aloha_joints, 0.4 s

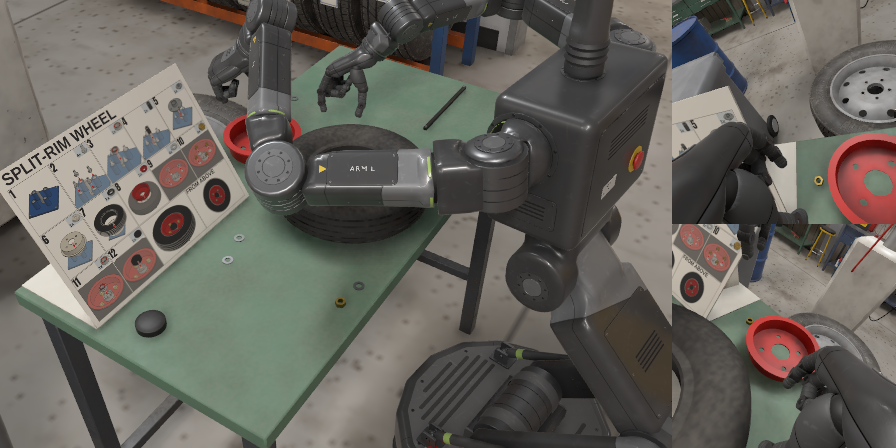R joints 96 27 -89 102 -111 58 -120, 500 37 114, -10 23 -97, 89 45 1, 40, tips 15 9 124, 15 84 125, 6 44 74, -10 40 66, -21 39 59. L joints 85 39 -55 91 52 -102 73, 593 234 195, 2 -20 -98, -85 -53 9, 31, tips 16 -16 124, 15 -79 126, 6 -44 74, -10 -40 66, -21 -39 60. Torso joints 247. Base. Camera -351 1027 940, 49 -56 -66, -75 -66 0
[1.488, 0.673, -0.963, 1.591, 0.899, -1.772, 1.276, 0.32, 0.016, -0.016, 0.124, 0.015, -0.079, 0.126, 0.006, -0.044, 0.074, -0.010, -0.040, 0.066, -0.021, -0.039, 0.060, 1.673, 0.474, -1.546, 1.785, -1.940, 1.010, -2.102, 0.42, 0.015, 0.009, 0.124, 0.015, 0.084, 0.125, 0.006, 0.044, 0.074, -0.010, 0.040, 0.066, -0.021, 0.039, 0.059, 0.247, 0.000, 0.000, 0.000]

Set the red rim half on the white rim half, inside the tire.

[1.622, 0.429, -1.061, 1.227, 0.758, -1.797, 1.247, 0.28, 0.015, -0.018, 0.124, 0.015, -0.074, 0.125, 0.006, -0.044, 0.074, -0.010, -0.040, 0.065, -0.021, -0.039, 0.059, 1.681, 0.388, -1.557, 1.622, -1.875, 0.981, -2.324, 0.29, 0.015, 0.019, 0.124, 0.015, 0.074, 0.125, 0.006, 0.044, 0.073, -0.010, 0.040, 0.065, -0.021, 0.039, 0.059, 0.247, 0.000, 0.000, 0.000]
